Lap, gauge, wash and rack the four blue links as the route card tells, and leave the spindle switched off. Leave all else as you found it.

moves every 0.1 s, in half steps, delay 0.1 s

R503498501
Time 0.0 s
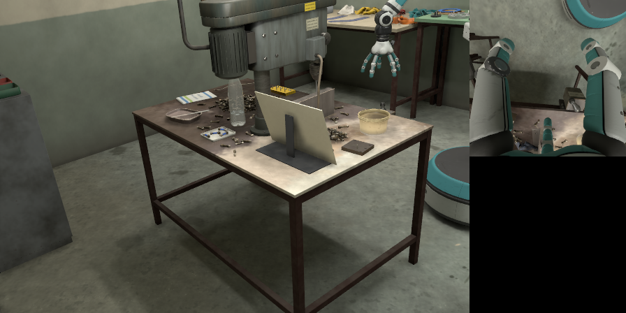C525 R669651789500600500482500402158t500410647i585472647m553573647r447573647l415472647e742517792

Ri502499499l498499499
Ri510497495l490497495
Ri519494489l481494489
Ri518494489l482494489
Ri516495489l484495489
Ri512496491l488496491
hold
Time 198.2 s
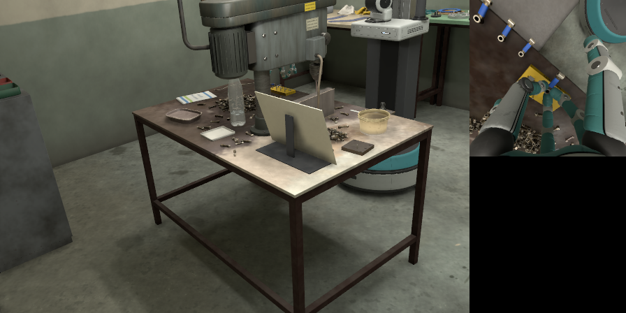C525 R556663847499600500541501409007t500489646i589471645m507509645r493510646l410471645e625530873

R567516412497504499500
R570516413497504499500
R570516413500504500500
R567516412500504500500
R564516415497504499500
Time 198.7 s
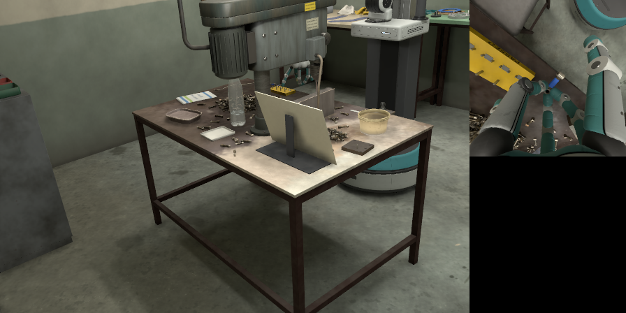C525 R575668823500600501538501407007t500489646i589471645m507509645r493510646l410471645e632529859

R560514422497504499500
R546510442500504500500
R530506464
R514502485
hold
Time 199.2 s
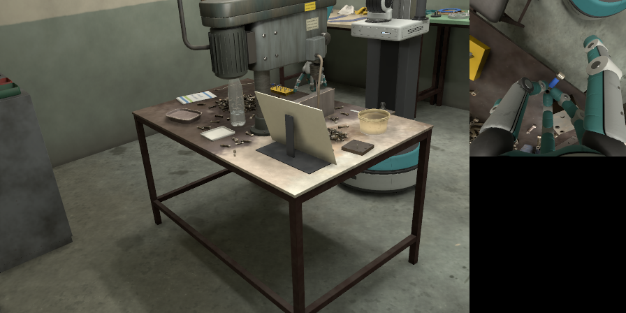C525 R587672806500600501535501406007t500489646i589471645m507509645r493510646l410471645e638531848

hold
hold
hold
Rt500509495m495494496r505494496
R499498503
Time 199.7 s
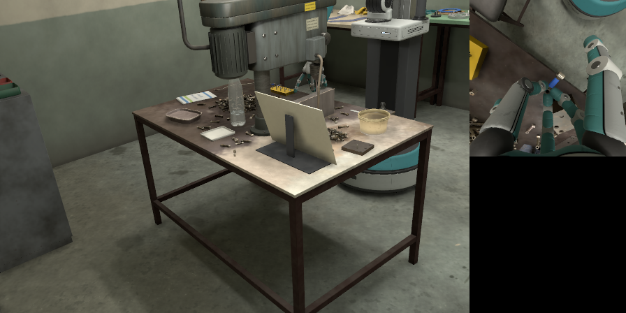C525 R587672806500600500535500406007t500489646i589471645m507509645r493510646l410471645e638531848

R497498503
hold
hold
hold
R501506502
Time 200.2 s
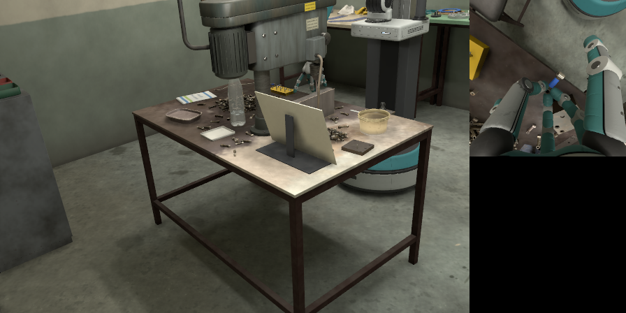C525 R587672806500600500535500406007t500489646i589471645m507509646r493510646l410471645e638531848

R500514500498502501500
R500522500
R500524500
R500522500
R500514500
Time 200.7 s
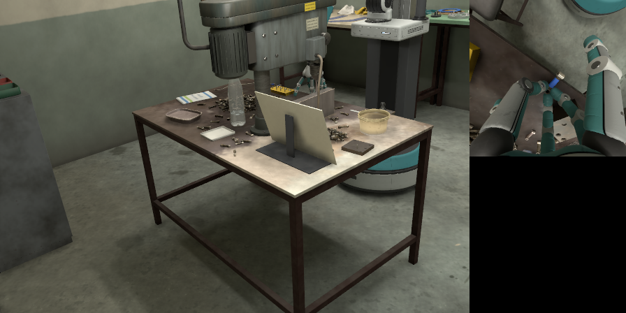C525 R587677806500600500534500406007t500489646i589471645m507509646r493510646l410471645e636534847

R501508502
R501502504t500507496m496495497r504496497
Rt500502499m499498499r501498499
Rt500499500m501500500r499500500
Rm501501500
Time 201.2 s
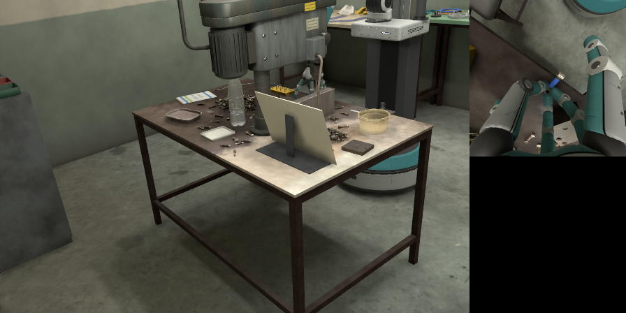C525 R587679805500600500534500406008t500489646i589471645m507510646r493511646l410471645e636536846

Rt500499500r500501500
Rt500499500m501501500r500501500
Rt500496500m502503500r498503500
Rt500495500m503504500r497504500
Rt500495500
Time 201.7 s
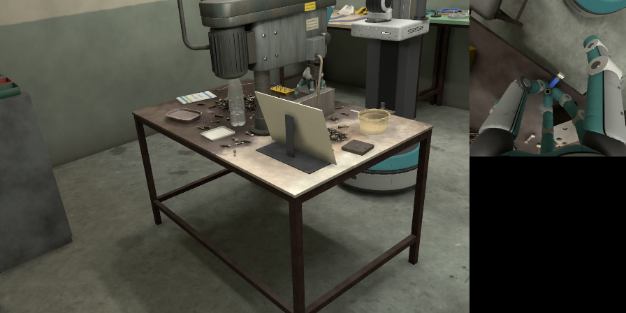C525 R587679806500600500534500406013t500486646i589471645m508512646r491512646l410471645e636536846

Rt500496500r498503500
hold
Rt500498501
Rt500498501i523492484l477493484
Rt500502499i521493486m499498499r501498499l479493486
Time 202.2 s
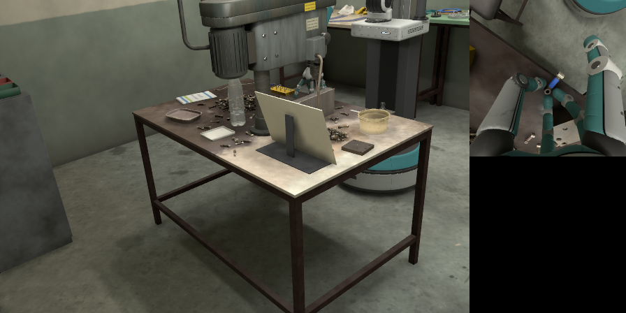C525 R587679806500600500534500406020t500482645i590471645m510514646r489515646l410471645e636536846

Rt500506497i512496492m497495497r503495497l489496493
Rt500508496i496502503m496494497r504494497l506502504
Ri494502505l506502505
Rt500494504i507498494m503505503r497504503l493498494
Rt500494503m502504502
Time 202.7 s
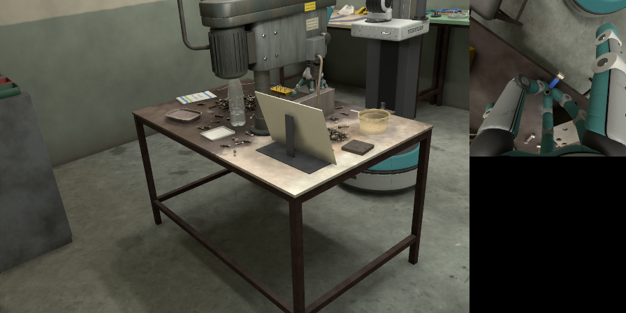C525 R587679806500600500534500406009t500488643i603466637m508510644r492511643l397467638e636536846

Rt500499501i505498496m500501501r500501501l495498496
Rt500497501i504499497m502502501r499501501l496499496
hold
hold
R501490502t500498501m501502501r499501501l496499496
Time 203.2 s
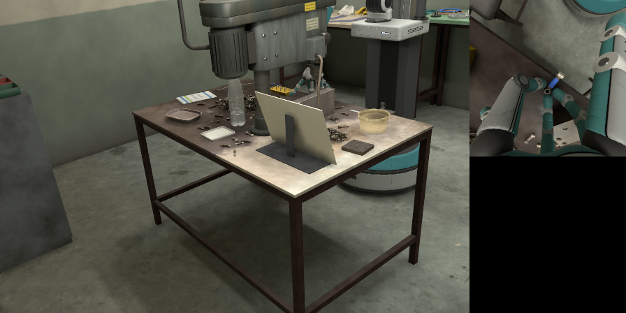C525 R587679806500600500534500406019t500482646i611464631m510514646r490514646l390464632e636536846

R503480501t500499501i502499498l496499496
R508464493500494500500
R517452482500486500500t500498500m502502500r499502500
R533448461500472500500t500496500m502503500r498503500
R551450445500460500500t500497500m502503500r498503500
